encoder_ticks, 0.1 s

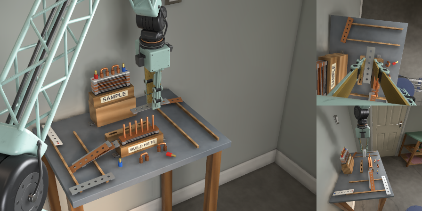R joints 48 51 94 2 33 -138, 607 -636 952, 4 -2 -100, -100 2 -4, 31. Torso joints 245. Base. Camera -597 18 1795, 74 -41 -53, -49 -87 -1
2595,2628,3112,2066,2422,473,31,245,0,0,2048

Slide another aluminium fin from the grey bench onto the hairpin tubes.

2587,2591,3177,2056,2416,485,22,245,0,0,2048
